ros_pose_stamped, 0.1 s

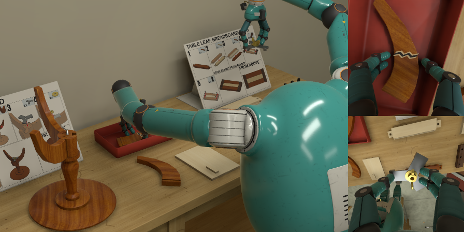R 531 -240 376, 1 1 -100, 2 -100 -1, 53, tips 0 -34 145, 12 37 147, -12 36 147. L 675 177 24, 8 -31 -95, -97 -23 -1, 69, tips 0 42 145, 12 -41 146, -12 -48 146. Base. Camera -1028 1123 1122, 74 -49 -46, -54 -84 1
right_pose: {position: {x: 0.5315, y: -0.2399, z: 0.3758}, orientation: {x: -1.000, y: -0.009, z: -0.004, w: 0.003}}
right_gripper: {position: 0.0529}
right_thumb: {thumb_x: 0.0000, thumb_y: -0.0337, thumb_z: 0.1451}
right_index: {index_x: 0.0115, index_y: 0.0369, index_z: 0.1468}
right_middle: {middle_x: -0.0115, middle_y: 0.0357, middle_z: 0.1467}
left_pose: {position: {x: 0.6754, y: 0.1766, z: 0.0242}, orientation: {x: 0.775, y: -0.611, z: 0.129, w: 0.098}}
left_gripper: {position: 0.0693}
left_thumb: {thumb_x: 0.0000, thumb_y: 0.0423, thumb_z: 0.1453}
left_index: {index_x: 0.0115, index_y: -0.0407, index_z: 0.1463}
left_middle: {middle_x: -0.0115, middle_y: -0.0476, middle_z: 0.1464}
base: {forward: 0.0000, left: 0.0000, turn_left: 0.000}

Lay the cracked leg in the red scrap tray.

right_pose: {position: {x: 0.5324, y: -0.2396, z: 0.3763}, orientation: {x: -1.000, y: -0.009, z: -0.003, w: 0.003}}
right_gripper: {position: 0.0381}
right_thumb: {thumb_x: 0.0000, thumb_y: -0.0175, thumb_z: 0.1411}
right_index: {index_x: 0.0115, index_y: 0.0217, index_z: 0.1442}
right_middle: {middle_x: -0.0115, middle_y: 0.0216, middle_z: 0.1441}
left_pose: {position: {x: 0.6743, y: 0.1779, z: 0.0191}, orientation: {x: 0.776, y: -0.610, z: 0.125, w: 0.104}}
left_gripper: {position: 0.0728}
left_thumb: {thumb_x: 0.0000, thumb_y: 0.0424, thumb_z: 0.1451}
left_index: {index_x: 0.0115, index_y: -0.0415, index_z: 0.1464}
left_middle: {middle_x: -0.0115, middle_y: -0.0549, middle_z: 0.1467}
base: {forward: 0.0000, left: 0.0002, turn_left: 0.000}
